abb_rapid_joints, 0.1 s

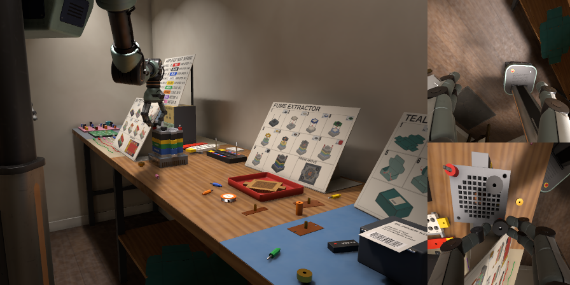R joints 33 -8 66 -7 -100 -134, 585 -170 178, 0 0 -100, -74 67 0, 26, tips 0 -22 145, 12 21 146, -12 21 146. L joints -5 24 123 27 -115 104, 367 309 221, 0 0 -100, 0 -100 0, 126, tips 0 75 145, 12 -74 147, -12 -74 147. Torso joints 892. Base. Camera -797 -615 350, 97 13 -18, 14 -99 0
T_ROB_R: MoveAbsJ [32.9,-8.2,66.3,-7.1,-99.5,-134.3], vmax, fine, tool0;
T_ROB_R: g_MoveTo 25.7;
T_ROB_R: Set_thumb [0.0,-22.0,145.3];
T_ROB_R: Set_index [11.5,20.9,146.2];
T_ROB_R: Set_middle [-11.5,20.7,146.1];
T_ROB_L: MoveAbsJ [-5.1,24.3,123.3,27.0,-115.0,104.5], vmax, fine, tool0;
T_ROB_L: g_MoveTo 126.1;
T_ROB_L: Set_thumb [0.0,75.1,145.4];
T_ROB_L: Set_index [11.5,-74.1,146.5];
T_ROB_L: Set_middle [-11.5,-74.1,146.5];
Set_torso [891.7];
Set_base [0.0,0.0,0.0];

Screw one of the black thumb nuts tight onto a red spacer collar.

T_ROB_R: MoveAbsJ [32.6,-8.4,66.9,-7.2,-99.2,-162.8], vmax, fine, tool0;
T_ROB_R: g_MoveTo 18.2;
T_ROB_R: Set_thumb [0.0,-18.4,145.3];
T_ROB_R: Set_index [11.5,17.2,146.2];
T_ROB_R: Set_middle [-11.5,17.0,146.1];
Set_base [0.0,0.2,0.0];
